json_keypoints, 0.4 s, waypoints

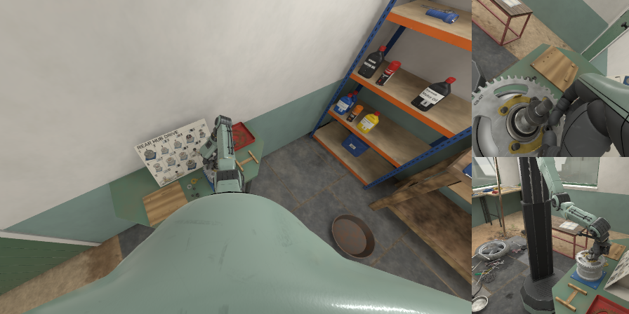R 611 104 145, 5 -8 -100, -51 86 -9, 3, tips 22 40 129, 24 71 132, 8 52 79, -13 49 70. Base. Head -3 58. Camera 99 -4 992, 53 -3 -85, -5 -100 0
{"arm": {"points": [604.2, 113.4, 264.0, 616.5, 94.6, 145.6, 604.8, 114.1, 143.5], "thumb": [22.1, 39.5, 128.9], "index": [24.1, 70.7, 131.5], "middle": [8.1, 52.3, 78.9], "ring": [-13.3, 49.2, 70.3]}, "base": [0.0, 0.0, 0.000], "head": [-0.055, 1.013]}

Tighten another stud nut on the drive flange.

{"arm": {"points": [597.7, 109.5, 261.4, 619.2, 101.3, 143.0, 596.4, 111.1, 140.8], "thumb": [22.0, 39.3, 128.9], "index": [23.2, 73.7, 131.2], "middle": [8.1, 52.2, 86.6], "ring": [-13.3, 48.2, 77.8]}}
